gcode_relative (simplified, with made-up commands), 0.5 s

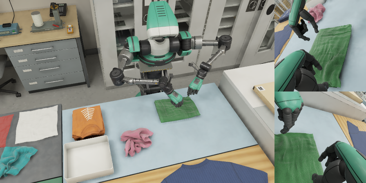R 537 23 899, -9 4 -100, 61 79 -2, 20, tips 15 22 125, 15 72 126, 6 43 74, -10 40 66, -21 39 60. L 437 163 887, -8 -4 -100, -68 73 3, 20, tips 15 -22 124, 15 -71 125, 7 -43 74, -10 -40 66, -21 -39 59. Base. Camera 1510 -416 2077, -69 12 -71, 17 98 -1

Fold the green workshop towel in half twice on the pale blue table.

T1 G91 G1 X-27.2 Y-44.9 Z0.1 A-0.3 B1.5 C-15.7 S20.3
T2 G91 G1 X0.0 Y-2.6 Z0.2 A-0.1 B1.9 C14.0 S20.1
